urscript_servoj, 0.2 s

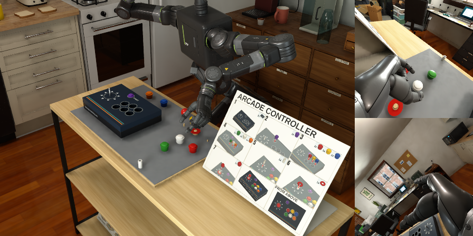R joints 95 52 -25 132 -116 70 -53, 394 -114 469, 34 94 -3, 93 -33 16, 96, tips 15 -12 123, 21 106 124, 4 106 125, -13 107 122, -28 104 102. L joints 53 111 -58 122 41 -48 141, 434 553 83, 69 -15 -71, -18 -98 4, 34, tips 15 -13 124, 15 -80 126, 7 -44 74, -10 -41 66, -22 -39 60. Torso joints 199. Camera 1039 1645 909, -39 -75 -54, -89 46 0
servoj([1.6520, 0.9042, -0.4336, 2.3120, -2.0198, 1.2267, -0.9167]) # right
rq_move(0) # right
set_thumb([0.015, -0.012, 0.123]) # right
set_index([0.021, 0.106, 0.124]) # right
set_middle([0.004, 0.106, 0.125]) # right
set_ring([-0.013, 0.107, 0.122]) # right
set_little([-0.028, 0.104, 0.102]) # right
servoj([0.9219, 1.9436, -1.0103, 2.1365, 0.7079, -0.8344, 2.4576]) # left
rq_move(165) # left
set_thumb([0.015, -0.013, 0.124]) # left
set_index([0.015, -0.080, 0.126]) # left
set_middle([0.007, -0.044, 0.074]) # left
set_ring([-0.010, -0.041, 0.066]) # left
set_little([-0.022, -0.039, 0.060]) # left
set_torso([0.199])

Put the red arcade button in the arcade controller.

servoj([0.9232, 1.9710, -1.0777, 2.0409, 0.6716, -0.7390, 2.4660]) # left
set_index([0.015, -0.081, 0.126]) # left
set_little([-0.022, -0.040, 0.059]) # left
